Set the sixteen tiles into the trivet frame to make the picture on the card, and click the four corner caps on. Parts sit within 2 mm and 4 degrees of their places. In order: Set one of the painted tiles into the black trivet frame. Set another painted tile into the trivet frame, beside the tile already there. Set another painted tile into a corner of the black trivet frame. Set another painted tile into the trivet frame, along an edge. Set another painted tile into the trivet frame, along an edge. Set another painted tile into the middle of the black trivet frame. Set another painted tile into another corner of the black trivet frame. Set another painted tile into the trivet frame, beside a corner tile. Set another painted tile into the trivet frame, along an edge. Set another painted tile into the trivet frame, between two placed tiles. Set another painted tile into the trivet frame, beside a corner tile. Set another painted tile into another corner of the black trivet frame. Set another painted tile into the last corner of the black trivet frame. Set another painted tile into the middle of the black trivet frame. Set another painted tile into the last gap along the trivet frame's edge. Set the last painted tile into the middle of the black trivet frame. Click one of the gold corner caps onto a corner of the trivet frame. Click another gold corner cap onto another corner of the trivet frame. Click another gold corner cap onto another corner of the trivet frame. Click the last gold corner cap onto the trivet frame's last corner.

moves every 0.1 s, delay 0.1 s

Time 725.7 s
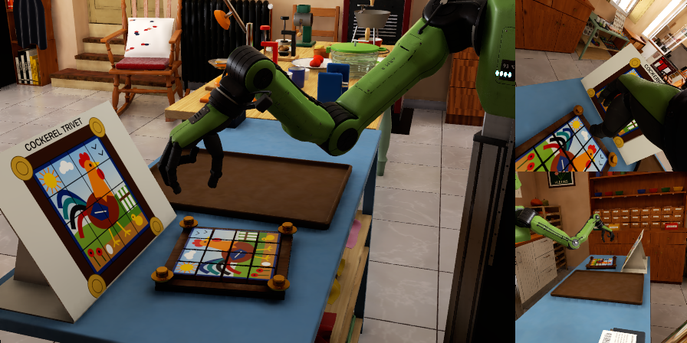C521 R472600491498600502405499469049t515515624i524579626m506579625r490540566e539592543

done
